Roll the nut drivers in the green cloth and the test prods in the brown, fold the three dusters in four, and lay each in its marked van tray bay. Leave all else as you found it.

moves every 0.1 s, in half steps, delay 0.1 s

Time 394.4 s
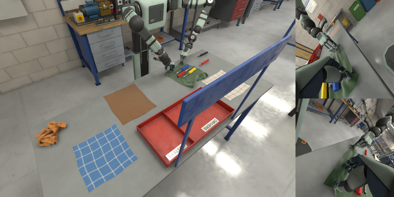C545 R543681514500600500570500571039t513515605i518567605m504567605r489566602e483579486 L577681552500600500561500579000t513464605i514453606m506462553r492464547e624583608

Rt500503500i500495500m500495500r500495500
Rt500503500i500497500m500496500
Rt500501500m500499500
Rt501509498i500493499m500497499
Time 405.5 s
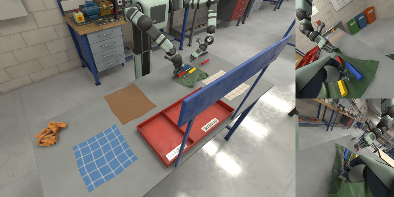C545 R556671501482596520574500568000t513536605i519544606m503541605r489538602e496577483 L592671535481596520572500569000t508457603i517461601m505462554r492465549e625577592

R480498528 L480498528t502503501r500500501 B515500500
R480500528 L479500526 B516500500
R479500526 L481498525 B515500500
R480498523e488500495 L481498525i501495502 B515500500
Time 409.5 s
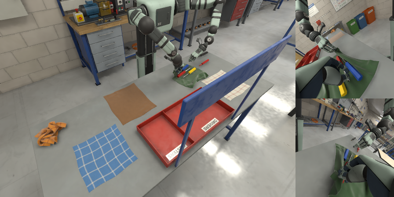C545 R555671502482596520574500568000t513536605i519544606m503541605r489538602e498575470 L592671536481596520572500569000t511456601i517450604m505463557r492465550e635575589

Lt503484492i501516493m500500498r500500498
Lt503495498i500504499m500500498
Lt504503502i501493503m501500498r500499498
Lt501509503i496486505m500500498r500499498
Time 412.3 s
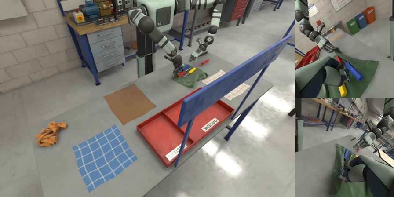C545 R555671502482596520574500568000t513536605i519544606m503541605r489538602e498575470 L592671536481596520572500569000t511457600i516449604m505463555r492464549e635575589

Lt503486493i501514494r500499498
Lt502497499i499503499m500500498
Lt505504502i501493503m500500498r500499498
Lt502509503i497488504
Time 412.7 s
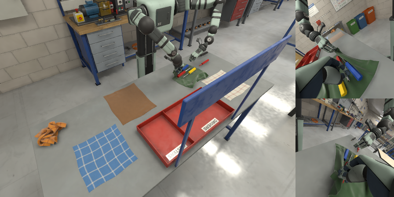C545 R555671502482596520574500568000t513536605i519544606m503541605r489538602e498575470 L592671536481596520572500569000t509453599i518455602m505462554r492464547e635575589

Lm500501500r500501501
Lm500501502r500501502
Lt502494498i501507498m500501503r500501503
Lt503483492i503519492
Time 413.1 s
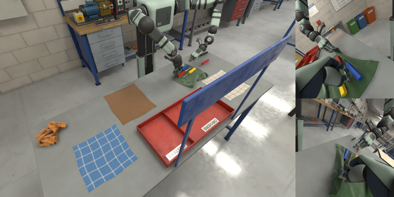C545 R555671502482596520574500568000t513536605i519544606m503541605r489538602e498575470 L592671536481596520572500569000t511460601i515446605m505463555r491464549e635575589

Lt504478489i503523489m500499500r500500499
Lt503483491i501517492m500499498
Lt503494497i500507498
Lt504498499i500500501m500500498r500499499
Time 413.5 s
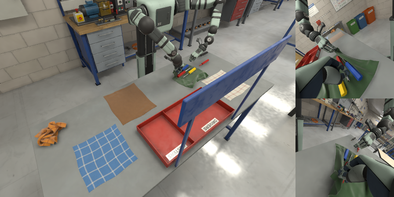C545 R555671502482596520574500568000t513536605i519544606m503541605r489538602e498575470 L592671536481596520572500569000t512449597i520462600m505461554r491464548e635575589

Lt500509504i496488506m500502503r500501500
Lt498524508i498477508m499501522r500505511
Lt496545507i501467505m498480545r499497537
Lt500549504i503457498m499456547r498462554
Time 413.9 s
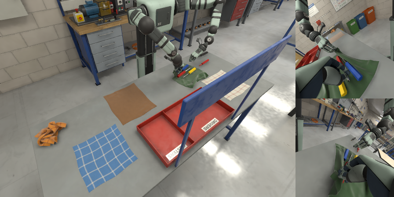C545 R555671502482596520574500568000t513536605i519544606m503541605r489538602e498575470 L592671536481596520572500569000t509462602i517445608m504465566r492468553e635575589

Lt502541498i502472495m499453529r497446543
Lt504524497m500468509
Lm500485500r501477501
Lt502505499m500491499r501488498
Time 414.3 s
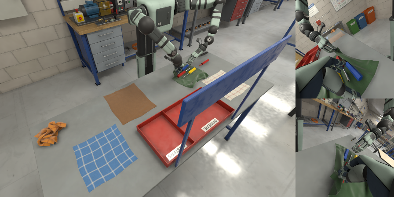C545 R555671502482596520574500568000t513536605i519544606m503541605r489538602e498575470 L592671536481596520572500569080t511509603i519414605m503417606r489419604e635575589

hold
Lt501501500
Lt501499500i499498499m500499500
Lt500493502i499501500m500502500r500501500
R497500503 L491500505499494496500t500489501i499504500m500505500r500504500
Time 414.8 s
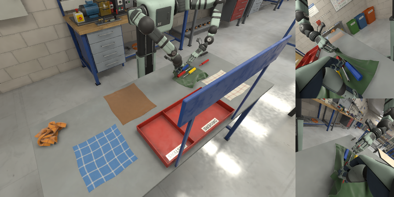C545 R555671502482596520574500568000t513536605i519544606m503541605r489538602e498575470 L592671536481596520572500569081t512511603i518413605m503410605r490411602e635575589

R496500506497500499500 L482500510496486493500t500488501i500506500m500509500r500507500
R494500506497500497500 L479500513493482492500t500488500i500507499m500510500r500510500
R494498506497498497500 L478500516493482492500t500489500i500506499m500511500r500511500
R494498506497498497500 L477500514495484491500t500488500i500506499m500511500r500511500
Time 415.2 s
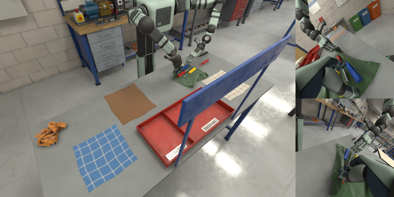C545 R555671502483597519574500568000t513536605i519544606m503541605r489538602e497574469 L589671537483597516566499575066t513498604i518422606m503419605r490418602e636575592

R494500506497500497500 L479502513495482491500t500488500i500508500m500511500r500511500
R494500506499500496500 L479502513495482491500t500490500i500510500m500511500r500511500
R494500506499500496500 L477502514493482492500t500492500i500511500m500511500r500511500
R494500506497500497500 L477502514492484490500t500498500i500511500m500505500r500505500
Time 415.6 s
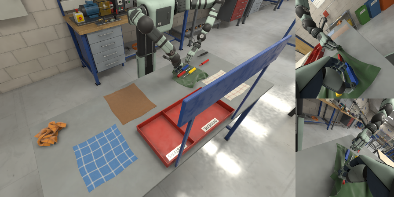C545 R554672503485597517573500568000t513536605i519544606m503541605r489538602e496574469 L584672540489599509554498584038t512484604i517432606m504434605r490433602e637578597

R494500506497498497500 L479502513494484489500t500498500i500505500m500505500r500505500
R496498506497498497500 L479500513495482491500t500501500i500501500m499500500r500504500
R496500506 L477502514493482492500t501492499i500504499m500503500
R494500506497500497500 L477502514493482492500t500499500i500502500
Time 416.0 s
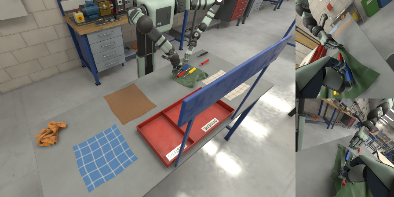C545 R553672504487598514573500569000t513536605i519544606m503541605r489538602e496573469 L580672542495600504543499590030t512482604i517439606m503439605r490440602e637581599

R494500506 L479502513495484491500t500497500i500503500m500501500
R494500506497500497500 L480506511496486495500t501489497i500508498m500504499
R494502506 L482512508497488497500t500501500i500499500m500501500
R496502506 L485514505499490498500i500498500
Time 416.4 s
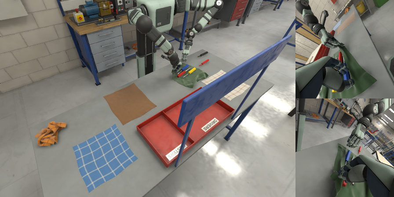C545 R552672505489599513573500569000t513536605i519544606m503541605r489538602e495573469 L577673545499600500533500594022t513477604i517444605m503441605r490441602e637585599

R496502506497500499500 L485514507500492500500
R494500506 L485514507500492500500
R494500506 L483514507500490500500
R494502506499500498500 L483514507500490500500
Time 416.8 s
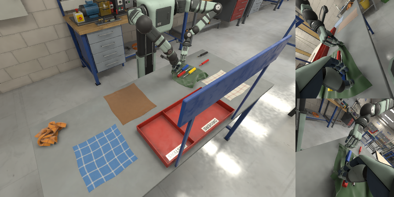C545 R552672507489599511573500569000t513536605i519544606m503541605r489538602e495573469 L573677546500600500525500597025t513479604i517442605m503442605r490441602e637593597

R494502508 L485514507500492500500
R497500505497500499500 L489510506
L495504504500498500500
hold
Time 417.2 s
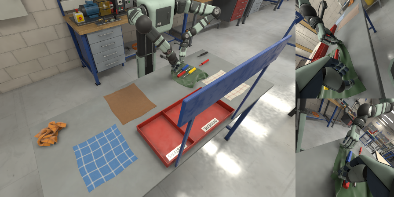C545 R551673508490599510573500569000t513536605i519544606m503541605r489538602e495573469 L571679547500600500521500598025t513479604i517442605m503442605r490441602e636598596

hold
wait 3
L497502503
hold
L498500501
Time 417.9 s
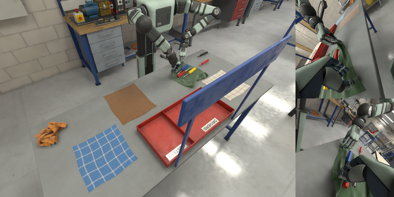C545 R551673508490599510573500569000t513536605i519544606m503541605r489538602e495573469 L571680547500600500520500598025t513479604i517442605m503442605r490441602e636598596

hold
hold
L499502503498504501500
L499508504498510501500
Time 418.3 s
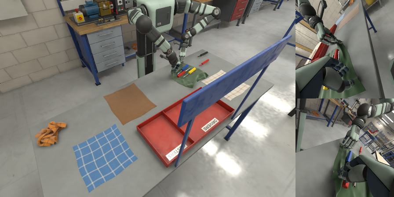C545 R551673507490599510573500569000t513536605i519544606m503541605r489538602e495573469 L571680547500600500520500598025t513479604i517442605m503442605r490441602e636598596

L501512504499514498500
L501510502499514498500
L498512501500508500500
L498514501
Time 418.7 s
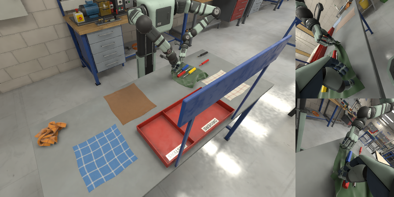C545 R551673508490599510573500569000t513536605i519544606m503541605r489538602e495573469 L572682547500600499529500596025t513479604i517442605m503442605r490441602e636597597

L498512501
hold
hold
hold
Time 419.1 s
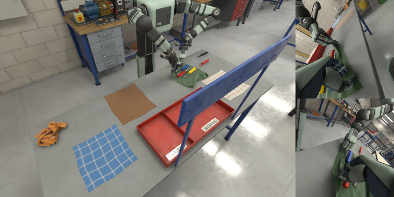C545 R551673508490599510573500569000t513536605i519544606m503541605r489538602e495573469 L572684547500600500530500596025t513479604i517442605m503442605r490441602e636599596

L497500503
L497502503
L499504503
L498504501
L498504501
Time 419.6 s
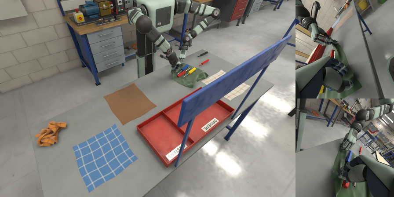C545 R551673508490599510573500569000t513536605i519544606m503541605r489538602e495573469 L572685547500600500530500596025t513479604i517442605m503442605r490441602e636599596

L498504501
L498504501
L498504501
L499504503
Lt500500501i500499501
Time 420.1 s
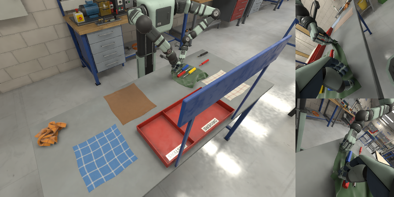C545 R551673508490599510573500569000t513536605i519544606m503541605r489538602e495573469 L571686547500600500530500596025t512480604i517442605m503442605r490441602e635600596

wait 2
Lt500499500i500501500r500502500
Lt500495500i500505500m500504500r500505500
Lt500494500i500506500r500506500
Li500506500m500505500r500506500
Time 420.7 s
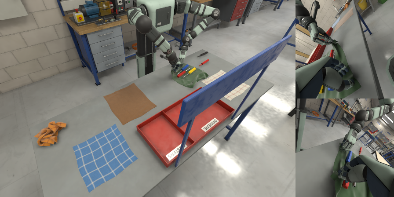C545 R551673508490599510573500569000t513536605i519544606m503541605r489538602e495573469 L571686547500600500530500596019t512477605i517446606m503445605r490445602e635600596

L501504502t501494500i500506500m500505500r500506500
Lt501494500i500506500m500505500r500506500
Lt500494500i500506500m500505500r500506500
L499502503t500495500i500507500m500505500r500506500
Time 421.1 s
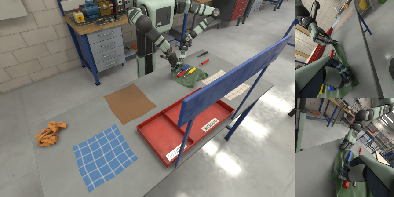C545 R551673508490599510573500569000t513536605i519544606m503541605r489538602e495573469 L571686547500600499530501596008t513471605i517451606m503450605r490451603e635600596

L499504503t500494499i500507499m500505500r500506500
Lt500494499i500508498m500505500r500506499
Lt500493500i500507498m500505500r500506499
Lt501498500i500504499m500505500
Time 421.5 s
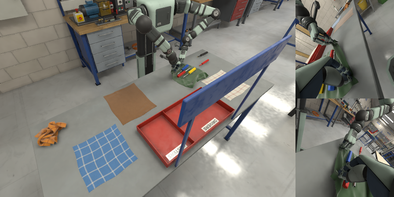C545 R551673508490599510573500569000t513536605i519544606m503541605r489538602e495573469 L571685547500600499530501596000t512468605i518456606m503455606r490459602e635600596

Li500502499m500506500
R498500501 L501504502t501494498i499504499m500503499r500501500
Lt502480494i499510496m500504497
Lt504470488i498515494m501506496
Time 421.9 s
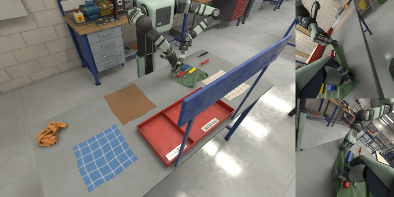C545 R551673507490599510573500569000t513536605i519544606m503541605r489538602e495573469 L571685547500600499530501596000t512469606i518458605m503458606r490462602e635600595

Lt505466483i498518491m501508495
Lt505468484
hold
Li498515492
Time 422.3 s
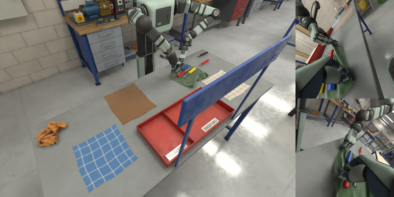C545 R551673508490599510573500569000t513536605i519544606m503541605r489538602e495573469 L571685547500600500530500596000t510462604i517461604m503457606r490462602e635600596

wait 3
L499504503
hold
hold
Lt506475487
L501504502500502500500t506478488
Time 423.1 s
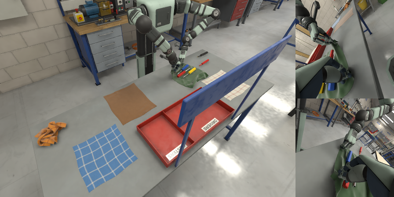C545 R551673508490599510573500569000t513536605i519544606m503541605r489538602e495573469 L571686547500600499530500596000t510456602i517464603m503457605r490462602e635600596

hold
hold
hold
L503496501500504500500
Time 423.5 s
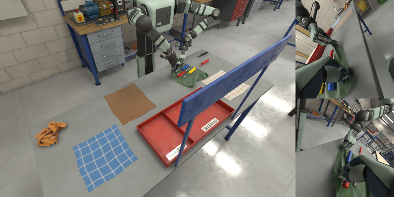C545 R551673508490599510573500569000t513536605i519544606m503541605r489538602e495573469 L571686547500600499530501595000t511456603i517464603m503458605r490462602e635600596

L506488500500508500500
L506482498502510499500
L506480498501510497500
L504480499500512500500
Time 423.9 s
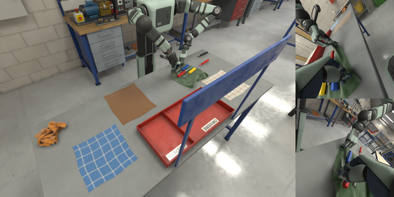C545 R551673508490599510573500569000t513536605i519544606m503541605r489538602e495573469 L573683547500600500536500593000t511456603i518463603m503457605r490462602e636596596

L504480499500512500500
L510480497503514501500
L513482494503520503500t502507502i500495502m501501500r500496500
L515482493504522505500
